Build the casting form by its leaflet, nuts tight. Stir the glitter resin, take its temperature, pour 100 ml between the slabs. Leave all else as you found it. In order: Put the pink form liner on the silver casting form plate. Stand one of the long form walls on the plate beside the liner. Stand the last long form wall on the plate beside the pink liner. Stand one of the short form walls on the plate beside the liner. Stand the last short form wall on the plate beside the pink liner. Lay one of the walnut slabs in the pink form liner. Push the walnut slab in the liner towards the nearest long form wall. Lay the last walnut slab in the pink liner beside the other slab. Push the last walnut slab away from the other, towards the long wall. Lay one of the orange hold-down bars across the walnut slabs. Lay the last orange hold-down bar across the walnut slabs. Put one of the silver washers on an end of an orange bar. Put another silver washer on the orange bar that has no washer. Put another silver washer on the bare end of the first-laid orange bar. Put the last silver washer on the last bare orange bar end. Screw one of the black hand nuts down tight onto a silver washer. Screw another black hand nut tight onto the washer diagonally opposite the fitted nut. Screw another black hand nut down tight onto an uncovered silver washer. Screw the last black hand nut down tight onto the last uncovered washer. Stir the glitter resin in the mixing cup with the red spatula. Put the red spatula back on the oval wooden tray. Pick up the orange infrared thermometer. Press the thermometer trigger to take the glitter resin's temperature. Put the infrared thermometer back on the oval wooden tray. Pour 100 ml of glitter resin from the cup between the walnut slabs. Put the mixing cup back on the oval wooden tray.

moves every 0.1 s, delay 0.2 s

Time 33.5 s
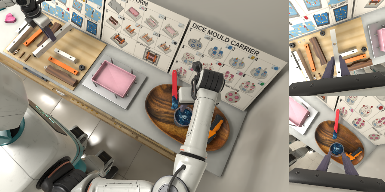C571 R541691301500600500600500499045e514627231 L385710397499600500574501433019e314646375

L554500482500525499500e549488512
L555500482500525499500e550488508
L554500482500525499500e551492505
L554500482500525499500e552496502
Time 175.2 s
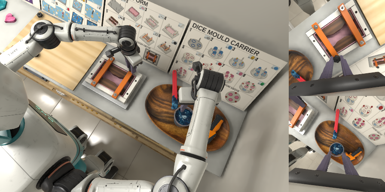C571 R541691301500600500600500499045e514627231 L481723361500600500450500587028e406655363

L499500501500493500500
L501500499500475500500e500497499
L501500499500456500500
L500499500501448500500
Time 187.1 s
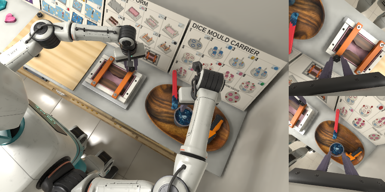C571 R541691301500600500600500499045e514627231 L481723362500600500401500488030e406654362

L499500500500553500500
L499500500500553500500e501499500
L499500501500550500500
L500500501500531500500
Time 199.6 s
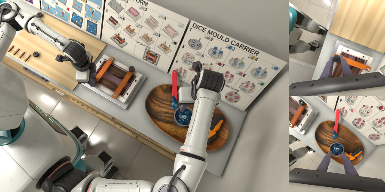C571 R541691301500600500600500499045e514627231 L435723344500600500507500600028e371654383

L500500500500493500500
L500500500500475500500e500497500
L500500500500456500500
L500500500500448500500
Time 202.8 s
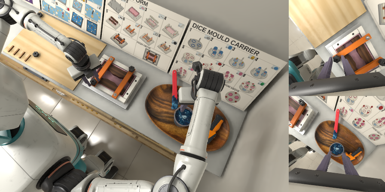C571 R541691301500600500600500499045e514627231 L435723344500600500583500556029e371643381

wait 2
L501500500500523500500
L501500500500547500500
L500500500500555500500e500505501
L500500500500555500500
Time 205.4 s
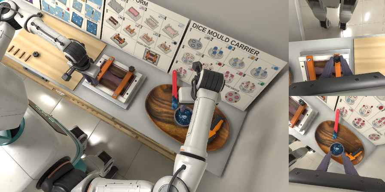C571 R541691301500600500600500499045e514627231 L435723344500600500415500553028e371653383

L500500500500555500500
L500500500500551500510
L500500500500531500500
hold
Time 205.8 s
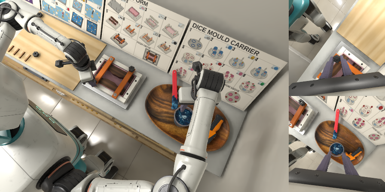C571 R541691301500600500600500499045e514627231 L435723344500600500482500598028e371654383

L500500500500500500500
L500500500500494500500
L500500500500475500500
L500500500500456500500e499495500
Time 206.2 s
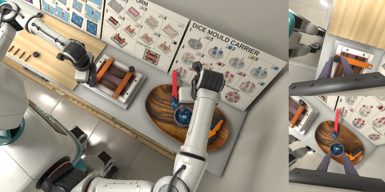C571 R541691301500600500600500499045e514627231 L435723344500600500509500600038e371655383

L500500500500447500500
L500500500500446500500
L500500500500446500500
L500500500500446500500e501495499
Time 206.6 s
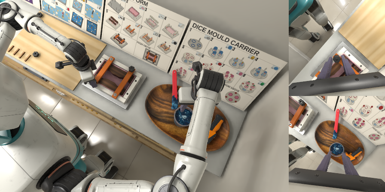C571 R541691301500600500600500499045e514627231 L435723344500600500455500589038e371653383

L500499500500445500500
L500499500500445500500
L500500500500446500500
L500501500500446500500e501494499
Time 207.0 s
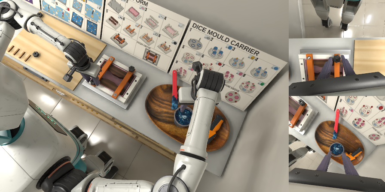C571 R541691301500600500600500499045e514627231 L435723344500600500404500528038e370652383

L500500500500446501500
L501499500500446500500
L500500500500446500500
L500500500500445500500
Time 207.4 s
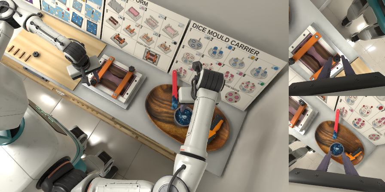C571 R541691301500600500600500499045e514627231 L435723344500600500414500448038e371650383

L500500500500445500500e501495499
L500500500500446500500
L499500500499446500500
L500500500499446500500e500495499
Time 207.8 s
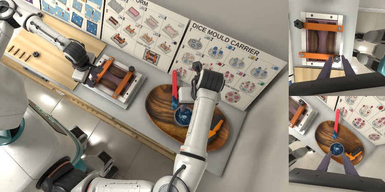C571 R541691301500600500600500499045e514627231 L435723344500600501480501402038e371650382

L500500500500446500500
L500500500500445500500
L500500500500445500500
L500500500500446500500e500493499
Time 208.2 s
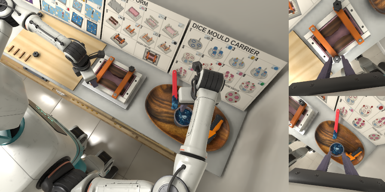C571 R541691301500600500600500499045e514627231 L435723344500600500558500419038e371648382

L500500500500446500500
L500500500500446500500
L500500500500446500500
L500500500500449500462e500495499
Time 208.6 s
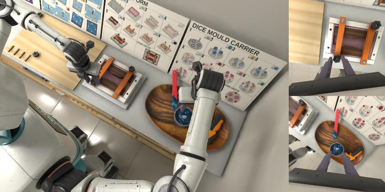C571 R541691301500600500600500499045e514627231 L435723344500600500599500487038e371646382

L500500500500467499500
L500500500500487499500
L500500500
hold
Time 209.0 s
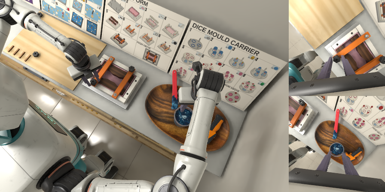C571 R541691301500600500600500499045e514627231 L435723344500600500585500553038e371644381

hold
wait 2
L500500500500523500500
L500500500500546500500
L500500500500555500500e501502500
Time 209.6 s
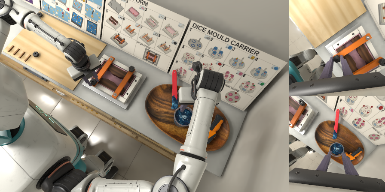C571 R541691301500600500600500499045e514627231 L435723344500600500586500552028e371644382

L500500500500555500500
L500500500500555500500
L500500500500555500500
L500500500500555500500
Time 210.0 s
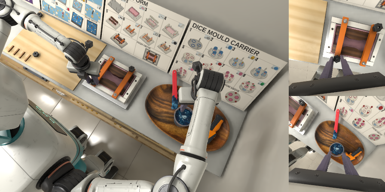C571 R541691301500600500600500499045e514627231 L435723344500600500596500473028e371646382

L500500500500555500500e500501500
L500500500500555500500
L500500500500555500500
L500500500500555500500
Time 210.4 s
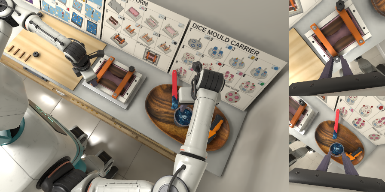C571 R541691301500600500600500499045e514627231 L435723344500600500545500411028e370648382

L500500500501555500500e501502500
L500500500501555500500
L500500500500555500500
L500500500500555500500e500501500
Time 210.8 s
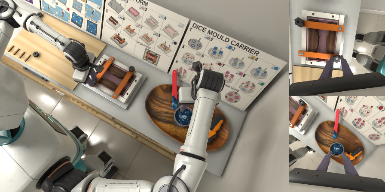C571 R541691301500600500600500499045e514627231 L435723344500600500464500407028e371650383

L500500500500555500500
L500500500500555500500
L500500500500555500500
L500500500500555500500e501503500
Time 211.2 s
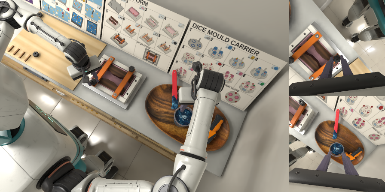C571 R541691301500600500600500499045e514627231 L435723344500600500407500464028e371651383

L500500500500555500500
L500500500500555500500
L500500500500555500500e500501500
L500500500500555500500
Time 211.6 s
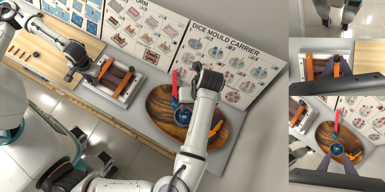C571 R541691301500600500600500499045e514626231 L435723344500600500411500545028e371653383

L500500500500555500500
L500500500500555500500e500501500
L500500500500551500510
L500500500500531500509
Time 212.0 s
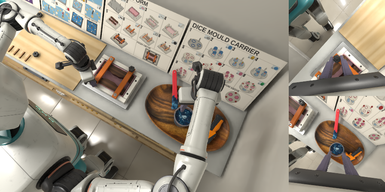C571 R541691301500600500600500499045e514627231 L435723344500600500473500596028e371654383

L500500500500509500500
L500500500500499500500
L500500500500494500500
L500500500500477500500
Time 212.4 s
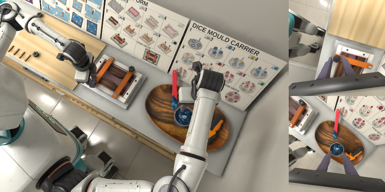C571 R541691301500600500600500499045e514626231 L435723344500600500510500600037e371654383

L500500500500458500500e499496500
L500500500500450500500
L500500500500448500500
L501499500500448500500
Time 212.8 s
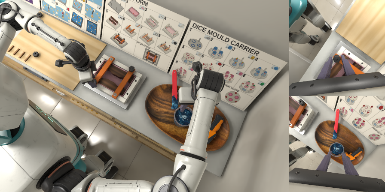C571 R541691301500600500600500499045e514627231 L435723344500600500467500594037e371654383

L500500500500448500500e500497500
L500500500500448500500
L500500500500449500500
L500501500500449500500e501495499
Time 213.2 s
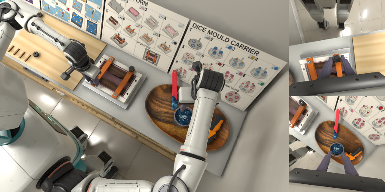C571 R541691301500600500600500499045e514627231 L435723344500600500410500543037e371653383

L500500500500448500500
L500500500500448500500
L500499500500448500500
L500500500500449500500
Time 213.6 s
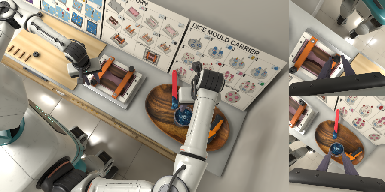C571 R541691301500600500600500499045e514627231 L435723344500600500406500467037e371651383

L500500500500449500500e501496499
L500500500500448500500
L500500500500448500500
L500500500500448500500e501495499
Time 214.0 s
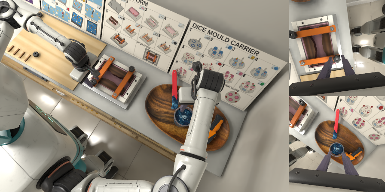C571 R541691301500600500600500499045e514627231 L435723344500600500457500410037e371651383

L500500500500449500500
L500500500499449500500
L500500500499448500500e499497500
L500500500500448500500
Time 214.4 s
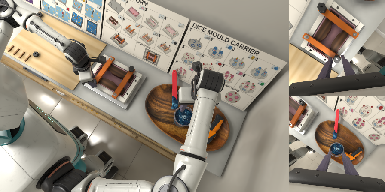C571 R541691301500600500600500499045e514627231 L435723344500600501533501405037e371649382

L500500500500448500500
L500500500500448500500e500494499
L500500500500449500500
L500500500500449500500
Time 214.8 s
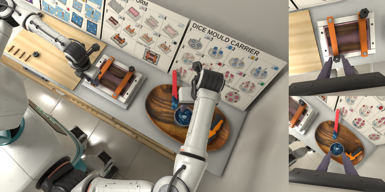C571 R541691301500600500600500499045e514627231 L435723344500600500590500457037e371648382

L500500500500452500462
L500500500500469500500
L500500500500488500500
L500500500500497500500
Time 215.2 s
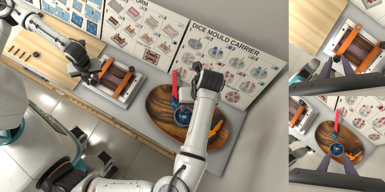C571 R541691301500600500600500499045e514627231 L435723344500600500596500527037e371646382

hold
hold
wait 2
L500500500500522500500e499498500
L501500500500544500500
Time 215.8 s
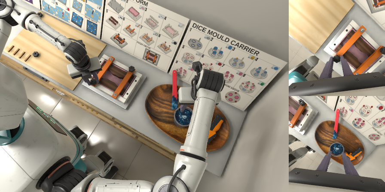C571 R541691301500600500600500499045e514627231 L435723344499600500595500532030e371646382

L501500500500552500500
L500500500500552500500
L500500500500552500500e498501501
L500500500500553500500
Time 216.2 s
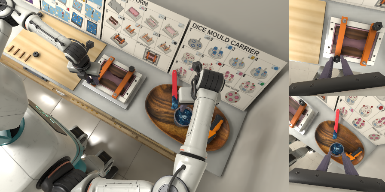C571 R541691301500600500600500499045e514627231 L435723344500600500596500471030e371647382

L500500500500553500500
L500500500500552500500
L500500500500552500500
L500500500500552500500e500501500
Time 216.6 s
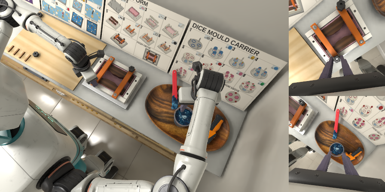C571 R541691301500600500600500499045e514627231 L435723344500600501546500411030e371648382

L500500500500552500500
L500499500500552500500
L500499500500553500500
L500499500500553500500e500500500
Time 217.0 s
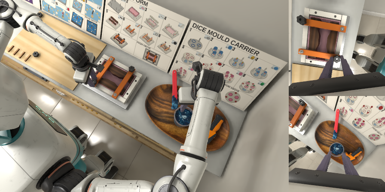C571 R541691301500600500600500499045e514627231 L435723344500600500470500405030e371650383

L500499500500552501500
L500499500500552501500
L501500500500553500500
L500500500500553499500
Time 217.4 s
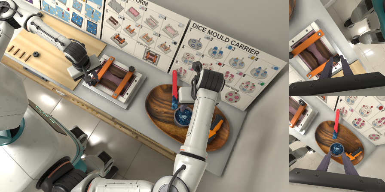C571 R541691301500600500600500499045e514627231 L435723344499600500411500454029e371651383

L500500500500553499500e499500500
L500500500500553500500
L500500500500553500500
L500500500500554500500
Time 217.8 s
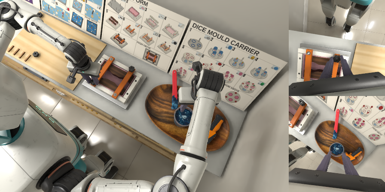C571 R541691301500600500600500499045e514627231 L435723344500600500405500530029e371652383

L500500500500554500500e500501500
L500500500500553500500
L500500500500553500500
L500500500500550500500
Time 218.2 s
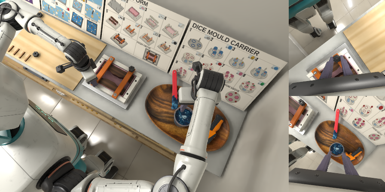C571 R541691301500600500600500499045e514627231 L435723344500600500455500589029e371653383

L500500500500532500500
hold
L500500500500502500500
hold
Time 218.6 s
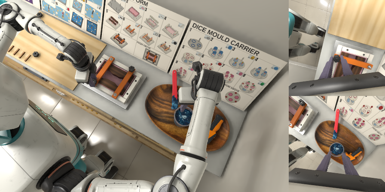C571 R541691301500600500600500499045e514627231 L435723344500600500511500599029e371655383

L500500500500500500510
hold
hold
hold
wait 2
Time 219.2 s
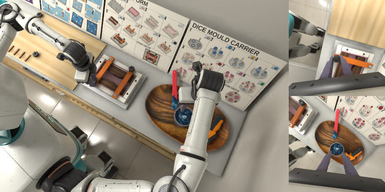C571 R541691301500600500600500499045e514627231 L435723344500600500512500599036e371655383

L500499500
L500491500e501492499
L497483502500497500504e496487500
L482485510500483500500
L464491519500467500500
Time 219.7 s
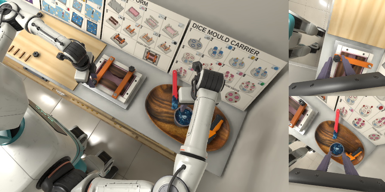C571 R541691301500600500600500499045e514627231 L435721344500600500511500599038e371654383

L454497525500458500500
L450501527500455500500
L449503527500454501500e437503497
L449504527499453501500e436503491
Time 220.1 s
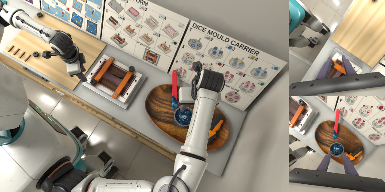C571 R541691301500600500600500499045e514627231 L422717351501600500469500595042e355651385

L449503528500453501500e439503485
L449503528500453501500
L449503527500453501500
L449503527500453501500
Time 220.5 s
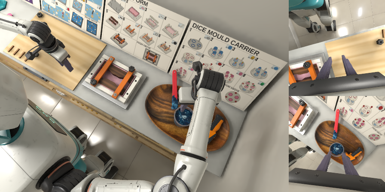C571 R541691301500600500600500499045e514627231 L400718363501600500415501552042e326653382

L449503527500454501500
L449503527500454501500
L450503528500453501500
L450504528500454501500
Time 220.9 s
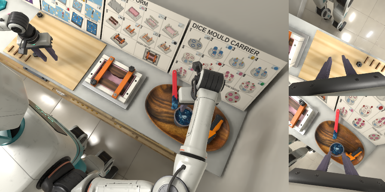C571 R541691301500600500600500499045e514627231 L377719375501600500401501483042e302657369

L453506525500457501500
L459509521501463501500
L475515514501478501500
L491518505500492501500
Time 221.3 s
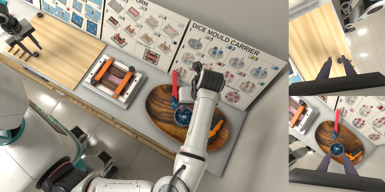C571 R541691301500600500600500499045e514627231 L356721387501600499435500424042e288660354

L499512501
hold
L500500500501500500500
L500500500
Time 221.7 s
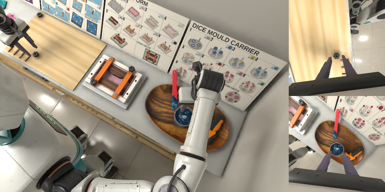C571 R541691301500600500600500499045e514627231 L349728391500600500452500412042e286660351

hold
L501502500
L501512500
L500522500
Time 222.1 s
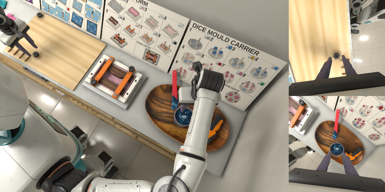C571 R541691301500600500600500499045e514627231 L349728391500600500453500412042e286660350

L499521500
L500514500
L500507500
L500502500
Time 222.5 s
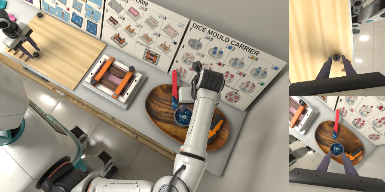C571 R541691301500600500600500499045e514627231 L349735391500600500452500412042e286660351

hold
L500500500500500500460
L500500500500500500460
L500500500500500500460
hold
